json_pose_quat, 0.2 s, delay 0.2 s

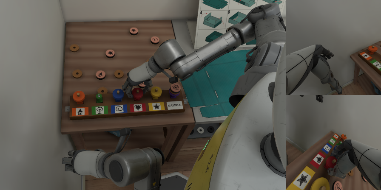R 416 -280 844, -1 1 -100, 77 64 -1, 37, tips 14 24 134, 26 77 135, 6 77 135, -11 45 63. L 410 45 926, 19 -29 -94, -86 -51 -2, 104, tips 9 10 133, 25 -112 135, 6 -113 135, -11 -113 131. Base. Camera 202 209 1718, 19 -48 -86, -88 -47 7
{"right": {"position": [0.416, -0.280, 0.844], "rotation": [0.007, -0.422, -0.907, 0.000], "gripper": 0.037, "thumb": [0.014, 0.024, 0.134], "index": [0.026, 0.077, 0.135], "middle": [0.006, 0.077, 0.135], "ring": [-0.011, 0.045, 0.063]}, "left": {"position": [0.410, 0.045, 0.926], "rotation": [0.080, 0.855, -0.488, 0.157], "gripper": 0.104, "thumb": [0.009, 0.010, 0.133], "index": [0.025, -0.112, 0.135], "middle": [0.006, -0.113, 0.135], "ring": [-0.011, -0.113, 0.131]}, "base": [0.000, 0.000, 0.000]}

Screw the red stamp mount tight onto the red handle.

{"right": {"position": [0.417, -0.279, 0.845], "rotation": [-0.001, -0.783, -0.622, -0.004], "gripper": 0.021, "thumb": [0.016, 0.051, 0.127], "index": [0.024, 0.064, 0.132], "middle": [0.006, 0.064, 0.131], "ring": [-0.011, 0.046, 0.061]}, "left": {"position": [0.409, 0.047, 0.926], "rotation": [0.080, 0.855, -0.488, 0.158]}}
